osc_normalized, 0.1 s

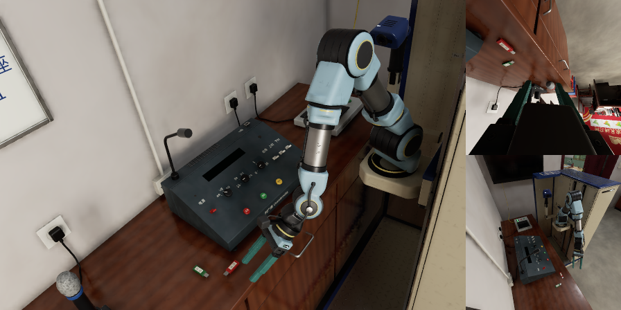R 698 -296 138, 61 -38 -70, 54 84 1, 51. Camera 1097 134 954, -56 -58 -60, -63 76 -15

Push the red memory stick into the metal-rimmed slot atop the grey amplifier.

[-0.065, -0.132, -0.089, 0.000, 0.009, 0.011, -0.27]
